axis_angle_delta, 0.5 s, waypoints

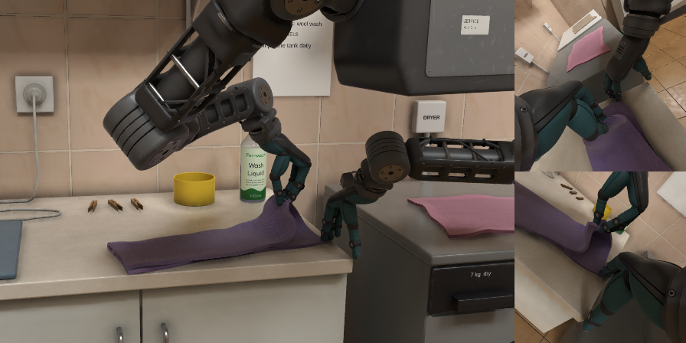R 312 -72 15, 2 1 -100, 100 -8 2, 95, tips 15 -8 124, 21 100 126, 4 102 125, -12 103 121. L 416 -13 84, 0 11 -99, 9 99 11, 1, tips 15 -30 124, 21 -46 124, 4 -48 126, -13 -47 121. Base. Camera -762 771 463, 83 -50 -22, -51 -86 3

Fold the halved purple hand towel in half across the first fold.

right position: -0.6 -1.3 2.4; rotation: -0.55 0.71 0.44 0.6; gripper: 9.6; thumb: 0.0 0.1 0.0; index: 0.0 0.3 -0.2; middle: 0.0 0.0 0.0; ring: 0.0 -0.1 0.0
left position: 0.1 -0.6 -0.4; gripper: 0.0; thumb: 0.6 -4.0 -2.0; index: -0.3 2.1 -1.1; middle: 0.2 1.2 -0.7; ring: 0.0 0.0 0.0
base: 0.0 0.0 0.0
